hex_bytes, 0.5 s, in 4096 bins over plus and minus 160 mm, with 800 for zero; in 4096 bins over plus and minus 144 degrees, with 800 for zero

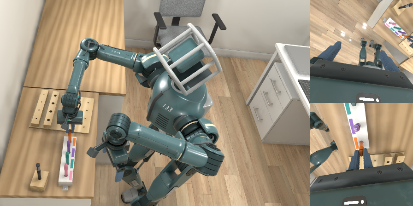R -159 1294 968, 0 100 0, -99 0 -12, 12. L 39 978 612, 0 100 0, -42 0 91, 110. Base. Camera 1428, 14 72 68, 98 -19 0

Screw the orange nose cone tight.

8008018008047FF7D4C0B800800800800800800000800800800
